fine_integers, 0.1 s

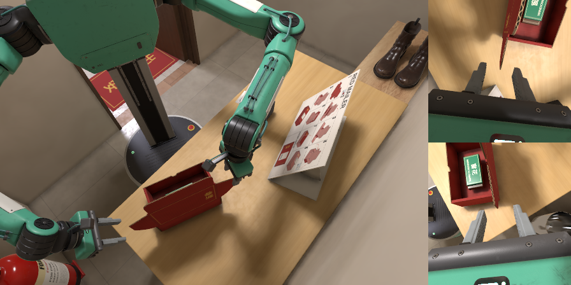R 655 -201 222, 0 58 -81, 100 0 -1, 46. L 653 164 243, 0 -14 -99, -100 1 0, 44. Base. Camera 952 31 994, -49 15 -86, 42 91 -8
65537,-20098,22177,-18666,-18578,-5974,4617,65308,16402,24330,21431,-21560,1562,4419,0,0,0

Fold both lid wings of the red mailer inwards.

65303,-19646,21585,-18710,-18534,-5983,4617,65275,16273,23595,21381,-21604,1551,4419,-10,9,-2
